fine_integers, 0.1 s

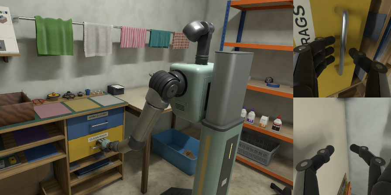R 699 -284 889, 93 -1 -36, 36 -1 93, 31, tips 0 -25 145, 23 102 129, 0 24 147, -23 103 129. L 697 231 471, 91 3 -41, -41 0 -91, 29, tips 0 23 145, 23 -22 146, 0 -24 147, -23 -22 147. Base. Camera -523 860 1286, 72 -63 -29, -65 -76 6
69857,-28407,88907,14872,14653,10097,3135,0,-2530,14533,2303,10233,12879,0,2375,14697,-2303,10269,12898,69704,23123,47058,-15249,14940,-9494,2899,0,2276,14491,2303,-2221,14641,0,-2393,14683,-2303,-2205,14661,0,0,0

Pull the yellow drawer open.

69869,-28407,88891,14871,14653,10098,3114,0,-2558,14527,2303,10241,12871,0,2396,14691,-2303,10288,12881,70170,23148,46848,-15242,14890,-9490,2598,0,2277,14518,2303,-2073,14663,0,-2104,14700,-2303,-2080,14708,-5,-10,1
